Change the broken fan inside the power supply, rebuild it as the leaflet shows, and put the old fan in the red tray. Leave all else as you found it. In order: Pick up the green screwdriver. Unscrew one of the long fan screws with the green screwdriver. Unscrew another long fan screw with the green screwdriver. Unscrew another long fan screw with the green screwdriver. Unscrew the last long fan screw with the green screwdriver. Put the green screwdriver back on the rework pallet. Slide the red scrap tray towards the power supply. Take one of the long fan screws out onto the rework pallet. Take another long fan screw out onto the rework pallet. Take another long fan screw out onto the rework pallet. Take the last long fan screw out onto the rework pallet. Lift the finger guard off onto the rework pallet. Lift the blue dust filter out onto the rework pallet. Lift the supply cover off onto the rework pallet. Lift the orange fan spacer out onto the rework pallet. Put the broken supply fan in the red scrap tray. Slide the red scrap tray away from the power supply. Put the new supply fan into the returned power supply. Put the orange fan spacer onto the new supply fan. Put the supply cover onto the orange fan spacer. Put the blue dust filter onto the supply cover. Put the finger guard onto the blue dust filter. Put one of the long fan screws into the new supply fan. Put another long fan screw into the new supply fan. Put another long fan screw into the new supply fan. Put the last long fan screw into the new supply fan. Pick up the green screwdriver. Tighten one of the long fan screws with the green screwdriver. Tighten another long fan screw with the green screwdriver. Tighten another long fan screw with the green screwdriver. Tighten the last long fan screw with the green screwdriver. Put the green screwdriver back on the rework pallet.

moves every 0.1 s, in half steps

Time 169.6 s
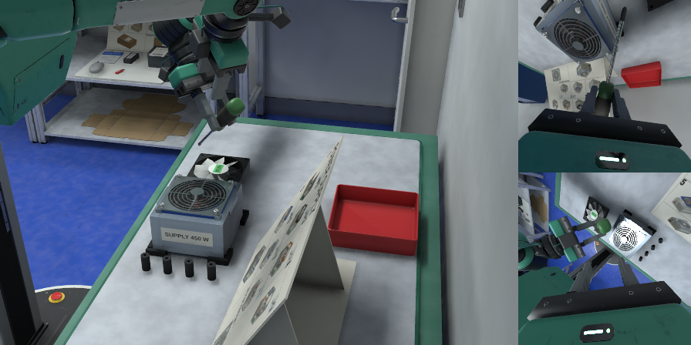C531 R480610512478587543540549422050e413555440 L485640532542575450577500564028e486590650

R492518512495522498497 L532526552526472525500e499484497
R487530518491538496496 L530526551523474526500e499496502
R485542524486554496500 L530526551523472526500e500498500
R484548526486560498496 L528526550521472527500e500502500
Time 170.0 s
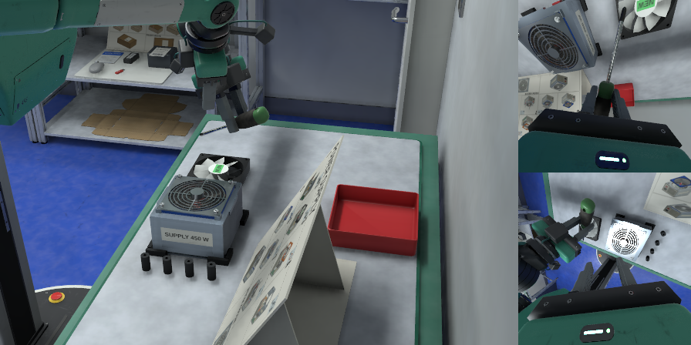C531 R477618516494591540513541410041e408551439 L493647544532592476559500581028e485588650

R482548525486562498500 L528524550518472528500
R480550524485564500496e500476515 L528526550518472528500
R480550524484562502500e514486517 L528526550515470529500
R479552523485562504497e525494522 L530528551512464527500
